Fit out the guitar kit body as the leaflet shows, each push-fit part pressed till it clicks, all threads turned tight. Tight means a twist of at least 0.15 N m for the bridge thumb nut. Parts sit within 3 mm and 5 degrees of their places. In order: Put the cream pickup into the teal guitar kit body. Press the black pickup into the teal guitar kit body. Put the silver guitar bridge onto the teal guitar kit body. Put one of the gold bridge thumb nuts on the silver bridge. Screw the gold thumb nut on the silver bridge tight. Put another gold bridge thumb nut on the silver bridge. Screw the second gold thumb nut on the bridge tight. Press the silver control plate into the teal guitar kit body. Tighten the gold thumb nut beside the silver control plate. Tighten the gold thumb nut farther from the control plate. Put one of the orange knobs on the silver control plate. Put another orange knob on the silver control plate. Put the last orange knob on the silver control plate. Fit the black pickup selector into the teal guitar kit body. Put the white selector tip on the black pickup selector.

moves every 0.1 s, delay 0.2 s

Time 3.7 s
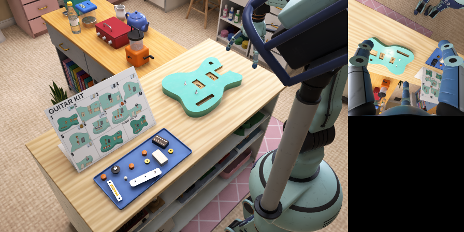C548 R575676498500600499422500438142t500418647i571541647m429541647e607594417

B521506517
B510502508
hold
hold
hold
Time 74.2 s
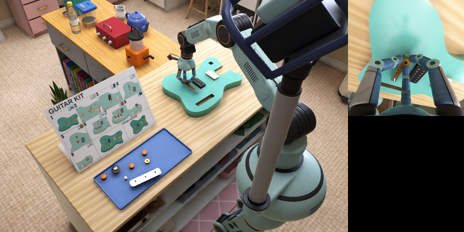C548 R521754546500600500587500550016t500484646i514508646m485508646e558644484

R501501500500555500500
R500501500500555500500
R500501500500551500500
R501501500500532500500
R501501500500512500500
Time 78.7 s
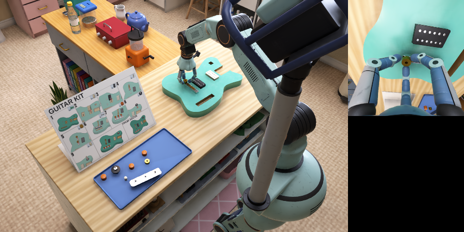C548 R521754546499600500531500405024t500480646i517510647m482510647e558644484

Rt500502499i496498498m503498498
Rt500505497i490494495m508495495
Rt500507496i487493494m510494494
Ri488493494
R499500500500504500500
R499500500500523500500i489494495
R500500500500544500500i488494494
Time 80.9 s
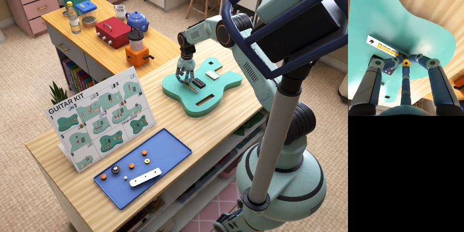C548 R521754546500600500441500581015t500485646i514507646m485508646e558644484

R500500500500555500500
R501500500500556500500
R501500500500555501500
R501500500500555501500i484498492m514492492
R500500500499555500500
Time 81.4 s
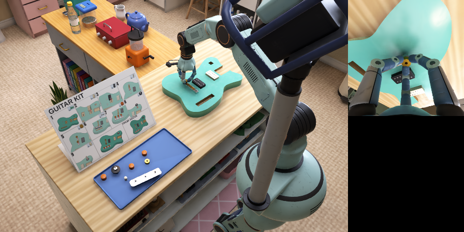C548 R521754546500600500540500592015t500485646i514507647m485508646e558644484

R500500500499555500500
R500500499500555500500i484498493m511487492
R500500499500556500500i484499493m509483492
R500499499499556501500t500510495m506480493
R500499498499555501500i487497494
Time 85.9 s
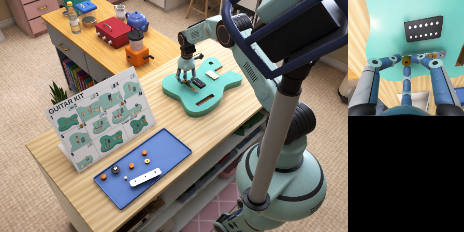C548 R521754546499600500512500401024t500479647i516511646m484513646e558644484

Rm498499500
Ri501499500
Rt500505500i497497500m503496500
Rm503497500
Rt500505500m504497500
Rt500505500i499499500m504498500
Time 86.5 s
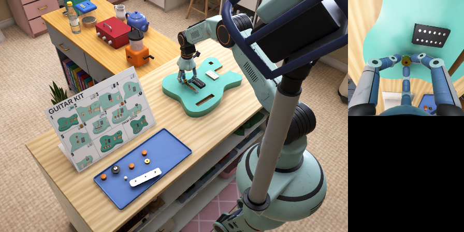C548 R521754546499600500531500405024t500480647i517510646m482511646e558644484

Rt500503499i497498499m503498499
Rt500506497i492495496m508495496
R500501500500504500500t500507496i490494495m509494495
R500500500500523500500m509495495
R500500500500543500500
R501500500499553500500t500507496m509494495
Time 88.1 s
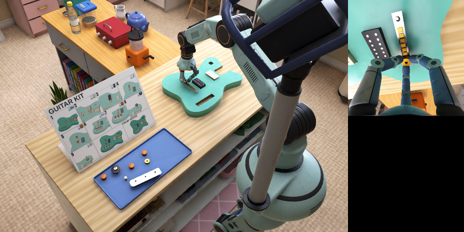C548 R521754546500600500401500511016t500485646i514508646m486508646e558644484

R500499499499555500500
R500499499499555500500
R500499500500556500500
R499499500500556501500
R499499500500555501500
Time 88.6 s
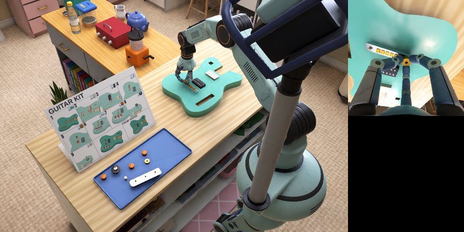C548 R521754546500600500459500591016t500485646i515508646m486509646e558644484

R499499500500555500500
R499499500500555500500
R499499500500555500500
R499499500500555501500
R499499500500555501500
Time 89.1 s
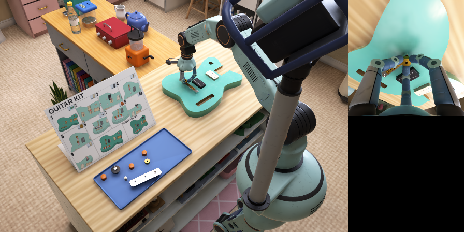C548 R521754546500600500558500581016t500485646i515508646m486508646e558644484

R500499500500555500500m509487493
R500499500499556500500m506486494
R499499500500556500500
R499499500500555500500
R499499500500551501500
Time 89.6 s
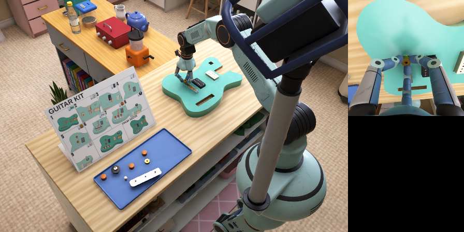C548 R521754546500600500600500491015t500485646i514509646m488510646e558644484

R499499500500533500500
R499499500500512500500
Ri489493494m507487494
hold
R499499500500499500500t500508497i492494496m506490496
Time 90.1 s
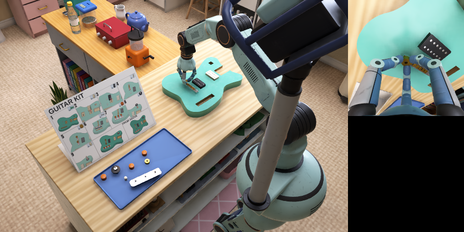C548 R521754546500600500570500429015t500485646i513509646m488510646e558644484

R499499500500496500500t500503499i497498499m502497499
R499499500500490500500t500499500i501501500m499501500
R499499500500473500500t500497500i503501500m497502500
R499499500500455500500i503501499
R500499499501446500500
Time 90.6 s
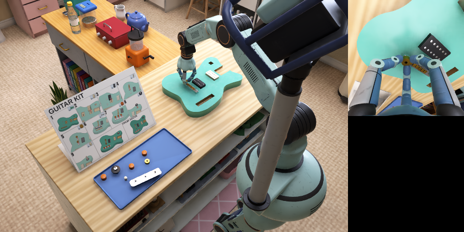C548 R521754546500600500574500433018t500484647i514510646m487510646e558644484

R501500499501445500500i500500499
R501500500500445500500t500499500i500500501
R500500500500445499500t500498500i501500501m499499500
R500500500500446500500m498499500
R500499499500445500500
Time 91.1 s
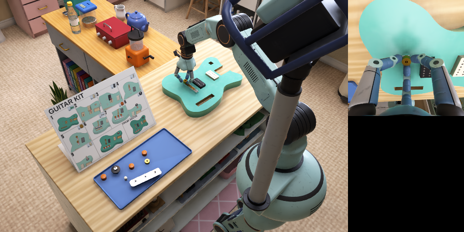C548 R521754546499600500598501521023t500481647i517511645m484512646e558644484

R501500500500445500500i501500500
R501500500501445500500
R501500500501445500500
R500499500500445500500
R500500501500445499500m499500500
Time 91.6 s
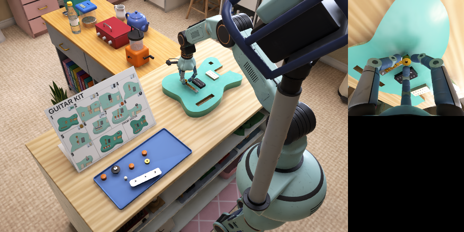C548 R521754546499600500532500595025t500479647i518511646m482511646e558644484

R500500501500445500500
R500500500500446500500
R500500500501446500500
R500500500501445500500
R500500500500444499500
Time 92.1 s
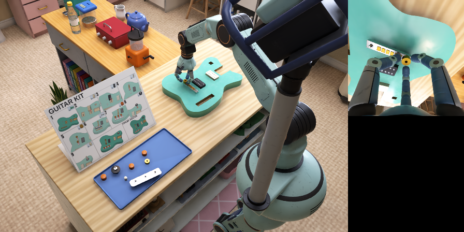C548 R521754546499600500436500577026t500479647i518511646m482511646e558644484

R500500501500445499500
R500500501500445500500
R500500500500445500500
R500500500501445500500
R500500500501446500500
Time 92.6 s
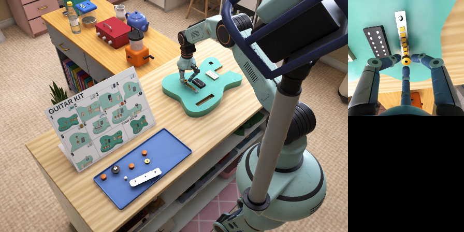C548 R521754546500600500401500485026t500479647i518511646m482511646e558644484

R500500500500446500500
R499501500500446500500
R499501500501445500500
R500501500501445500500
R500501500501449500500
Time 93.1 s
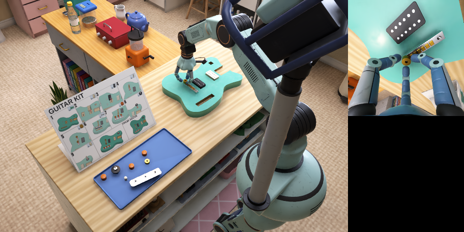C548 R521754546499600499462499407026t500479647i518511646m482511646e558644484

R500501500500468500500
hold
hold
hold
Rt500505500i497498500m503498500
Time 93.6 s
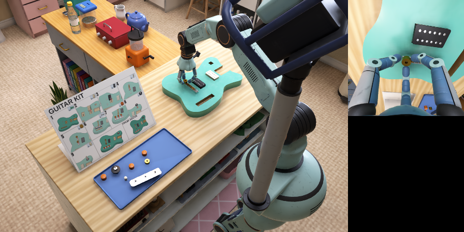C548 R521754546499600500531500405026t500479647i518511646m482511646e558644484

hold
Rt500505500i497498500m503498500
Rt500501500i496498500m504498500
Ri496498500
Rt500502499i499499500m501500500
Rt500507497i495497497m505497497
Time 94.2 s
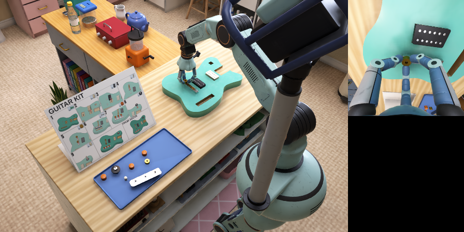C548 R521754546499600500530500405018t500483647i515509647m485509647e558644484

Rt500511495i490494494m510494494
Rt500512494i486492492m513493492
Rm512493493
R500499500500512500500t500511495i487493493
R500499500500534500500
R500499500500550500500
R500499500500555500500
R500499499500555500500i484499493m511490493
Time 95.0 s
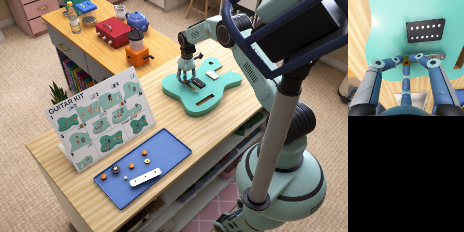C548 R521754547499600500497500400015t500485646i516506646m487509646e558644484

R500499499499554500500
R500499499499555500500
R500499500500556500500
R500499500500556501500i485499493m511490493
R499499500500555501500
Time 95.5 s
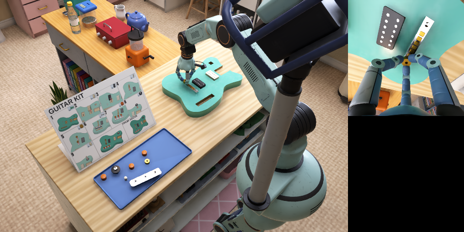C548 R521754546500600500413500451015t500485646i515506646m486509646e558644484

R499499500500556500500i485500493
R499499500500556500500
R500499501500555501500
R499499500499555501500
R497500498499555501500i482495492m507496496
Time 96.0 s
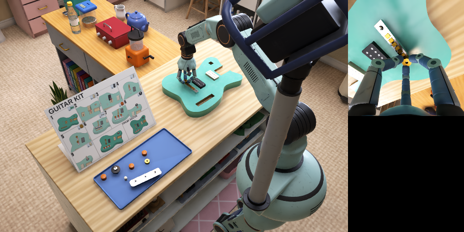C548 R522754546500600501414500551016t500485646i516508646m487507645e558644484

R496500497499556500500i484488492m505501498
R497500499500556500500i490486494m508503498
R498500500500556501500i492485494m510504497
R497500501500555501500
R497500502500556501500
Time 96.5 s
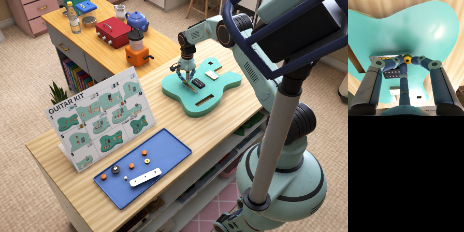C548 R522754546500600500500500600012t500486646i513514647m490499642e558644484

R497500502500556501500
R497500503500556501500
R498500504500556500500
R499500504500555500500
R500500504501555500500
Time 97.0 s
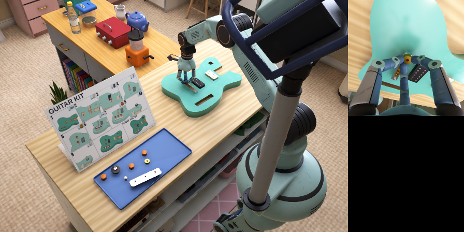C548 R521754545499600499586501551012t500486646i514513647m491499642e558644484

R501500504501555500500
R502500503500556500500t499510495i490487493m510505497
R502500503500555500500
R503500503500543500500
R504500502500521500500
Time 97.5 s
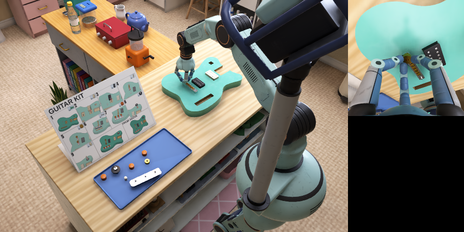C548 R520754546499600500588500452012t500485646i515512647m491499642e558644484

hold
hold
R504500501500497499500t499508496i491491495m507503497
R504500501500491499500t500503499i497497499m502501499
R504500501500473499500t500499500i501500500m499501500
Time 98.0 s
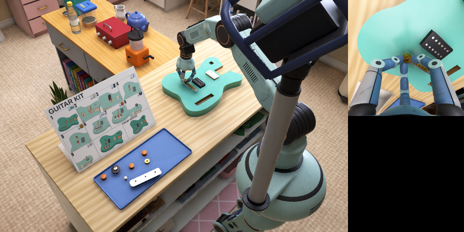C548 R520754546499600500571501429012t500485646i515512647m491499642e558644484

R504500500500455500500t500497500i503501500m497502500
R503500500500447500500t500497500i505501500m497503501
R501500500501444500500t500498499
R500499500501445500500i501500500
R500499499500446499500t500499500m498502501
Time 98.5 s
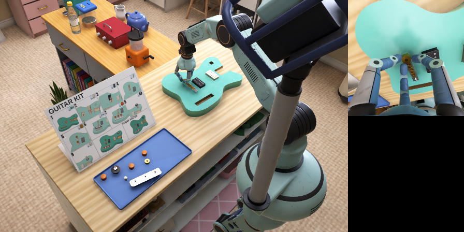C548 R521754546499600500599501490019t500481647i518513647m488501642e558644484

R500500500500446499500t500499500i499498499m496505502
R500500500500445500500t500499500m496506503
R501500500500445500500t500499500
R501500499500445500500i499497500
R501500500500446500500
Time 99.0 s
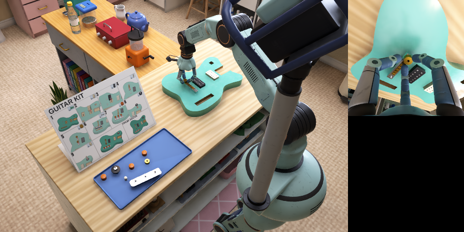C548 R521753546500600500560500580024t500480646i519513647m484506645e558644484

R500500500501446500500
R500501500501445500500
R500500500500445500500
R500500501500446500500i500501500m500501500
R500500501500445500500m501501500
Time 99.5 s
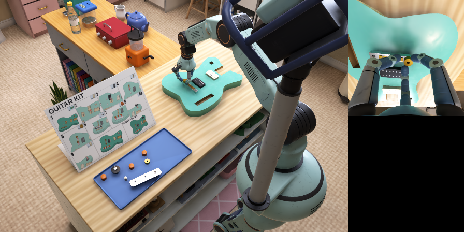C548 R521754546499600500463500593024t500479646i518511647m483507645e558643484

R500500500500446499500
R499500500501446500500m502502500
R499501500501445500500m503502499
R500501500500446500500
R499501500500446499500m504502499
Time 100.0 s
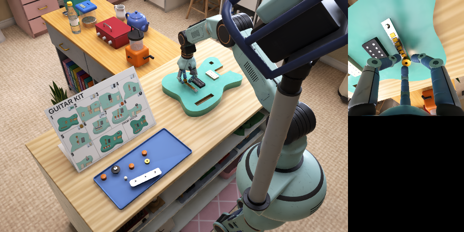C548 R521753546499600500401499517025t500479646i518511647m481507646e559644484

R500501500500446499500
R500501499500445500500m503501500
R500501500500449500500m503500500
R500501500501469500500m502499500
R500501500501489500500
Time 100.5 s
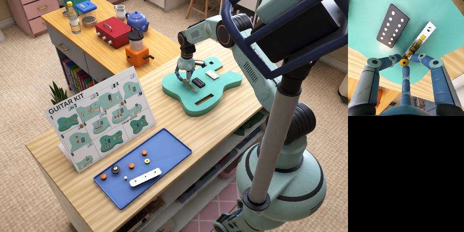C548 R521754546499600499434499425025t500479646i518511647m484510645e558644484

R500500500500498500500m501498499
Ri501500500
hold
Rt500505500i497496500m499501501
Rm498501501
Rt500499500i496497500
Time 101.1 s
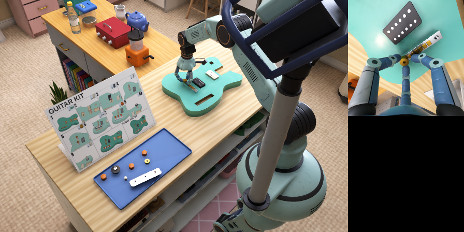C548 R521754546500600500449500414024t500479646i518512646m484509645e558644484

Ri496498500
Ri496498500
Ri496498500
Ri495498500
Ri495497500
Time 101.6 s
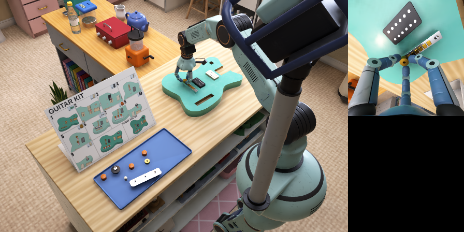C548 R521754546500600500449500414021t500479647i512507647m483510646e558644484

Rt500503499i497498498m503498499
Rt500507498i492496495m508496497
Rt500510496i488493492m512493494
Rt500507497i491495494m508495496
R500500500500503500500t500507497i490494494m508494496
R500500500500520500500t500508497i489493493m509494495
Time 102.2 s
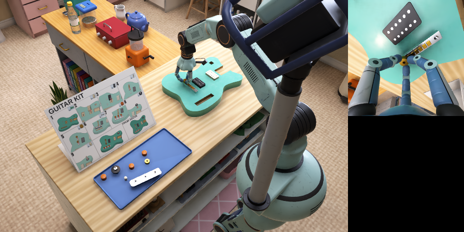C548 R521754546500600500449500414015t500481646i510506646m485509645e558644484

R500500501500539500500t500507497i490495494m508494496
R500500500500547500500t500505498i491496495m506495497
R501500500500549500500t500506497i490495494m508493495
R502500500499549500500t500507497i489494493m510492494
R502501500499550500500t500507497i487493492m512490493
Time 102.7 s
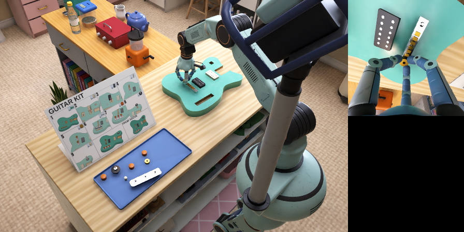C548 R521754546500600500411500455015t500482646i510505646m485510646e558644484

R502501500500549500500i487494493m512489493
R502501500500550500500t500504498i487495493m511487493
R503501500499549500500
R503502500499549500500t500499501i492500497m505489496
R504503499499550500500t500498501i495499498m502494498
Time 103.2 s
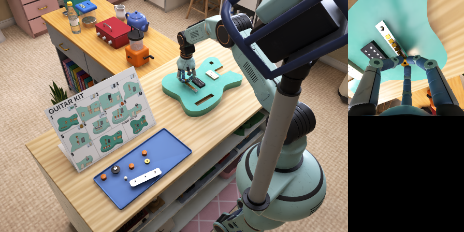C548 R520754546499600501411499545012t500486644i509504645m487512645e558644484

R504503498499549500500t500498501m503494498
R504504498499550500500t500501499i492497496m504493497
R503504498499550500500t500502499m504491497
R503504498498549499500t500503499i489497495m505489496
R503504497498545499500t500503499i487498494m505488496
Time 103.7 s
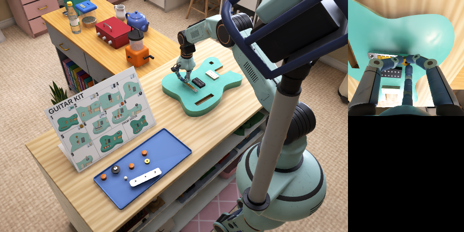C548 R520753547499600501482499598013t500486644i511502645m490515645e558643484

R504504497499529499500t500503499i486499494m504486496
R504503496m503486496
hold
hold
R503503496499495500500t500501499i487500494m502488496
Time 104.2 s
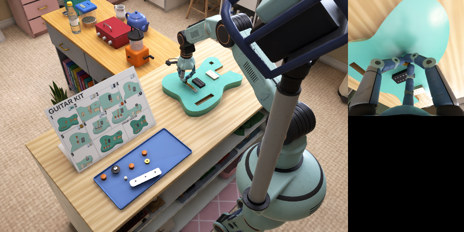C548 R520753547499600501535499594011t500488643i512497644m495516644e558644484

R503503496499490499500t500498500i492503497m499490498
R503504496499488499500t500492502i502508500m493494501
R503504496499488499500t500489504i509512502m488498503
R503504497499488499500i510513503m486498504
R502504498499488499500t500495502i508513503m485498504
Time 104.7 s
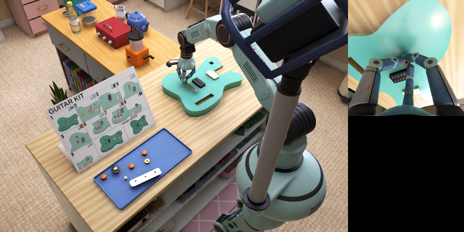C548 R520754547499600501522499598015t500484644i513499644m494516643e558644484

R500502500500488500500i505509502m492497502
R500500500500488500500i500503501m497498500
R500500500500488500500i499499500m501499500
R500501500500489500500
hold
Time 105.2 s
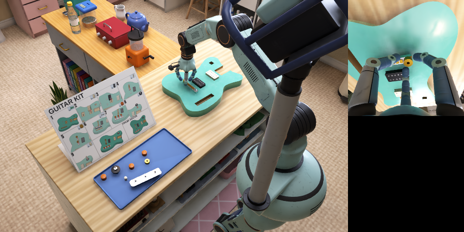C548 R521754546500600500500500600033t500477647i522514647m478512647e558644484

R500501500500498500500i499499500
hold
R500500500
hold
R500500502
R500500503
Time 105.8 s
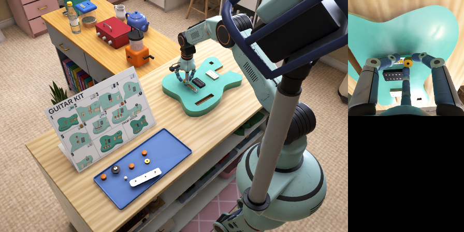C548 R521755546499600500492500600031t500477647i521512647m480512647e558644484

R500500502
R500500501
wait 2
Rt500506500i495497500m505497500
hold
Rt500506500i495497500m505496500
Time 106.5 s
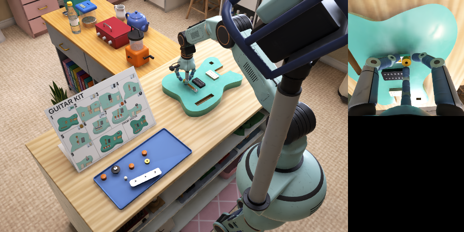C548 R521755547499600500492500600031t500477647i520512647m480512647e558645484

Rt500506500i495497500m506496500
Rt500506500i495497500m506497500
Rt500502499i497499499m503499499
Rt500511494i486492491m514492491
Rt500520488i475485482m525485481
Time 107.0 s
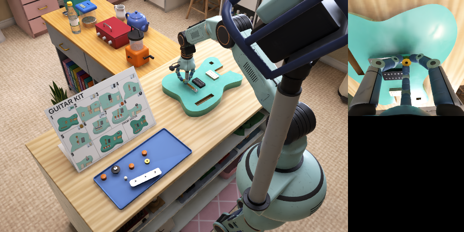C548 R521754547499600500492500600017t500484648i515509648m486508648e558645484

Rt500525484i468482475m531482475
hold
Ri470483477
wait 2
R500499500500507500500
R500499500500515500500
R500500500500518500500
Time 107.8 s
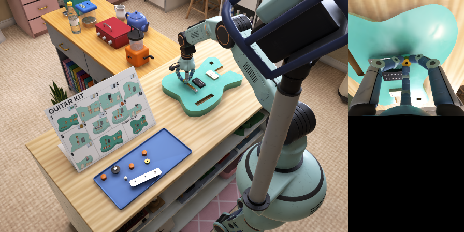C548 R521755547499600500492500600014t500486646i514507646m486507647e558645484

R500499500500519500500t500523486i469486477
R500499500500518500500
R500499500500516500500i467488477m528479476
R500499500500516500500i466490477m527477476
R500499501500515500500
